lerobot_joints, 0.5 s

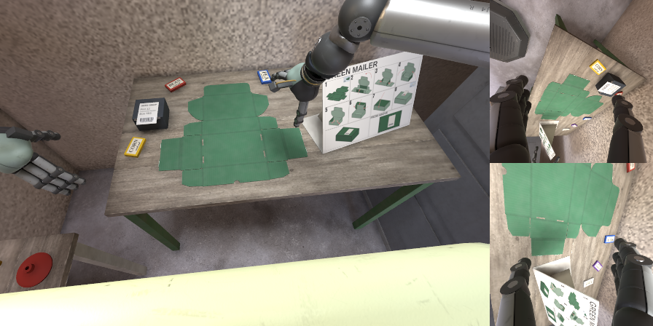R joints 97 47 -97 109 -67 -16 135, 613 -185 1072, 45 12 -89, 86 24 46, 126, tips 0 -75 145, 23 74 147, 0 74 147, -23 74 147. L joints 14 95 -14 122 -65 7 -33, 455 402 1078, 30 -24 -92, 89 43 18, 126, tips 0 76 145, 23 -74 147, 0 -74 147, -23 -74 147. Torso joints 827. Base. Head -6 58. Camera 123 -5 1538, 52 -5 -85, -10 -100 0
{"right_j1.pos": 97.0, "right_j2.pos": 46.6, "right_j3.pos": -97.5, "right_j4.pos": 108.9, "right_j5.pos": -67.1, "right_j6.pos": -16.4, "right_j7.pos": 134.6, "right_grip.pos": 100, "right_thumb_x.pos": 0.0, "right_thumb_y.pos": -75.3, "right_thumb_z.pos": 145.1, "right_index_x.pos": 23.0, "right_index_y.pos": 73.6, "right_index_z.pos": 146.7, "right_middle_x.pos": 0.0, "right_middle_y.pos": 73.6, "right_middle_z.pos": 146.7, "right_ring_x.pos": -23.0, "right_ring_y.pos": 73.6, "right_ring_z.pos": 146.7, "left_j1.pos": 14.3, "left_j2.pos": 95.4, "left_j3.pos": -13.8, "left_j4.pos": 121.7, "left_j5.pos": -64.7, "left_j6.pos": 7.5, "left_j7.pos": -33.1, "left_grip.pos": 100, "left_thumb_x.pos": 0.0, "left_thumb_y.pos": 75.7, "left_thumb_z.pos": 144.9, "left_index_x.pos": 23.0, "left_index_y.pos": -74.1, "left_index_z.pos": 146.5, "left_middle_x.pos": 0.0, "left_middle_y.pos": -74.1, "left_middle_z.pos": 146.5, "left_ring_x.pos": -23.0, "left_ring_y.pos": -74.1, "left_ring_z.pos": 146.5, "t1.pos": 826.7, "forward.pos": 0.0, "left.pos": 0.0, "turn_left.pos": 0.0, "pan.pos": -5.7, "tilt.pos": 58.3}

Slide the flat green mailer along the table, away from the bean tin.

{"right_j1.pos": 97.1, "right_j2.pos": 46.6, "right_j3.pos": -97.4, "right_j4.pos": 108.9, "right_j5.pos": -67.2, "right_j6.pos": -16.3, "right_j7.pos": 134.7, "right_grip.pos": 100, "right_thumb_x.pos": 0.0, "right_thumb_y.pos": -75.3, "right_thumb_z.pos": 145.1, "right_index_x.pos": 23.0, "right_index_y.pos": 73.6, "right_index_z.pos": 146.8, "right_middle_x.pos": 0.0, "right_middle_y.pos": 73.6, "right_middle_z.pos": 146.8, "right_ring_x.pos": -23.0, "right_ring_y.pos": 73.6, "right_ring_z.pos": 146.8, "left_j1.pos": 32.7, "left_j2.pos": 81.7, "left_j3.pos": -34.0, "left_j4.pos": 114.6, "left_j5.pos": -63.9, "left_j6.pos": 0.0, "left_j7.pos": 6.7, "left_grip.pos": 100, "left_thumb_x.pos": 0.0, "left_thumb_y.pos": 75.8, "left_thumb_z.pos": 144.8, "left_index_x.pos": 23.0, "left_index_y.pos": -74.1, "left_index_z.pos": 146.5, "left_middle_x.pos": 0.0, "left_middle_y.pos": -74.1, "left_middle_z.pos": 146.5, "left_ring_x.pos": -23.0, "left_ring_y.pos": -74.1, "left_ring_z.pos": 146.5, "t1.pos": 826.1, "forward.pos": -0.1, "left.pos": -0.1, "turn_left.pos": 0.0, "pan.pos": -5.9, "tilt.pos": 58.3}
